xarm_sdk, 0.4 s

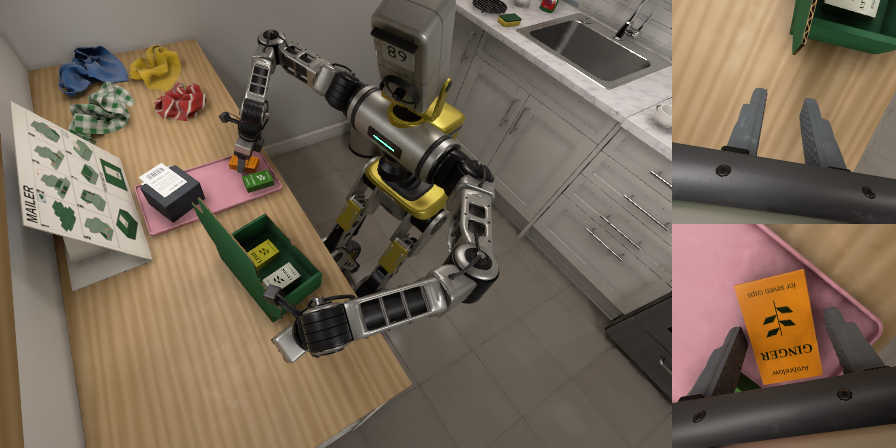R 327 -364 27, 15 -20 -97, -79 -61 0, 68. L 572 221 179, 0 -37 -93, -100 1 0, 30. Base. Camera 700 410 864, -43 -39 -81, -75 66 7
right.set_servo_cartesian([327.1, -364.2, 27.5, 179.7, -14.2, -52.4])
right.set_gripper_position(526)
left.set_servo_cartesian([571.8, 220.9, 179.0, 180.0, -21.8, -90.4])
left.set_gripper_position(234)
base.move(0.0, 0.0, 0.0)

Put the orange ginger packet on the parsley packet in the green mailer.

right.set_servo_cartesian([327.2, -364.2, 29.0, 179.8, -14.2, -52.4])
right.set_gripper_position(374)
left.set_servo_cartesian([571.5, 220.8, 178.7, 180.0, -21.8, -90.4])
